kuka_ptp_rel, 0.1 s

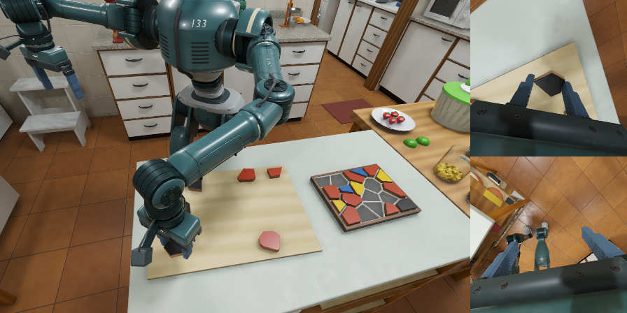R joints 108 63 -93 118 -77 98 -125, 386 -264 1082, 0 0 -100, 0 -100 0, 110. L joints 85 27 -88 50 -93 86 18, 619 250 949, 1 0 -100, -10 -99 0, 49. Torso joints 422. Base. Camera 792 432 1441, -68 -24 -69, -37 93 5

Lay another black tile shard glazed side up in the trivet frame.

R: PTP_REL {A1 -0.09, A2 0.06, A3 -0.05, A4 0.08, A5 -0.10, A6 -0.10, A7 -0.01}
L: PTP_REL {A1 0.91, A2 5.71, A3 -1.82, A4 6.86, A5 1.14, A6 -0.85, A7 2.12}
L: GRIP(46.1)
SET_torso({t1 0.9})
